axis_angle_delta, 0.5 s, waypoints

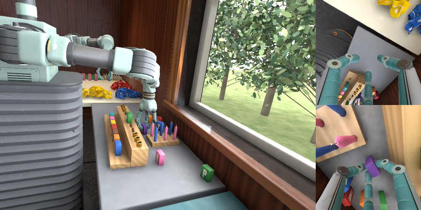R 523 -65 44, 0 0 -100, -64 77 -1, 21, tips 0 -13 146, 25 13 148, -11 7 147. L 365 398 203, 0 0 -100, 54 84 0, 49, tips 0 33 146, 28 -17 147, -28 -17 147. Base. Camera 230 -884 427, 37 88 -29, 93 -36 11

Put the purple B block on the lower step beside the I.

right position: -0.9 1.0 6.0; rotation: -0.35 0.09 -0.93 0.6; gripper: 0.6; thumb: 0.0 0.1 0.0; index: -0.6 -0.3 -0.2; middle: 0.3 0.1 -0.1
left position: 0.0 0.0 0.0; rotation: 0.99 -0.12 0.06 0.1; gripper: 5.0; thumb: 0.0 0.0 0.0; index: 0.0 0.0 0.0; middle: 0.0 0.0 0.0
base: 0.0 0.0 0.0
